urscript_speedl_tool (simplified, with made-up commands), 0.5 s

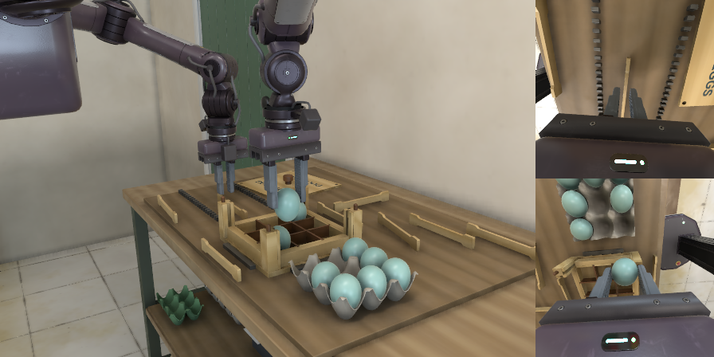R 23 262 793, 0 100 0, -87 0 -49, 44. L -115 351 1149, 0 100 0, 88 0 48, 16. Base. Camera 416, -1 28 96, 100 3 0

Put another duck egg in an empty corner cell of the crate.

right: speedl(in_tool([-0.241, -0.016, 0.059, 0.00, 0.00, 0.00]), a=5)
right: rq_move(171)
left: speedl(in_tool([0.000, 0.000, 0.000, 0.00, 0.00, 0.00]), a=5)
left: rq_move(218)
set_base([0.000, 0.000, 0.000])
